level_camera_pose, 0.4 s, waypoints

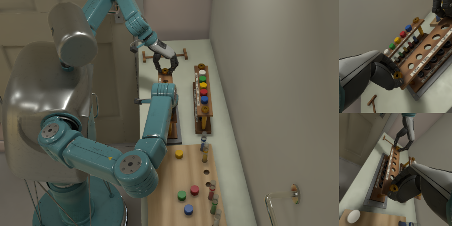R 0 941 910, 0 100 0, 27 0 96, 21, tips 15 30 124, 21 65 125, 4 66 125. L -13 941 1157, 0 100 1, -99 0 11, 20, tips 16 -29 124, 21 -64 125, 4 -64 125. Base. Camera 1066, 0 72 70, 100 0 0
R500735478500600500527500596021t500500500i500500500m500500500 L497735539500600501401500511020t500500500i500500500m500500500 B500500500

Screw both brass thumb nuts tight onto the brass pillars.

R500736478499600499586501551006t501506498i499495498m500497499 L497735539500600500436500577006t498494498i500505498m500502499
